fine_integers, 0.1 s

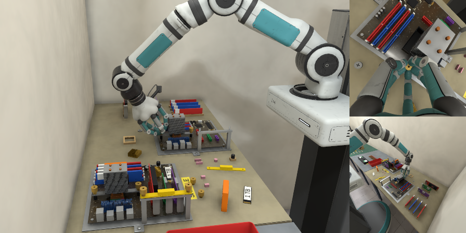R 536 -196 851, -51 -15 -85, 21 94 -29, 11, tips 0 -14 147, 15 -5 147, 8 12 144, -6 10 145, -11 -5 145. Base. Camera 681 845 1332, -18 -91 -38, -98 19 1
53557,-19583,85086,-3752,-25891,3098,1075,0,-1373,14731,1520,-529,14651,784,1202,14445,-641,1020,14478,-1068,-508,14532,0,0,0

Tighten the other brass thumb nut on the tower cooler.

53527,-19552,84915,-9719,-24736,4584,0,100,-410,14098,235,356,13805,384,802,14145,-330,229,14090,-302,-299,14116,-5,20,5
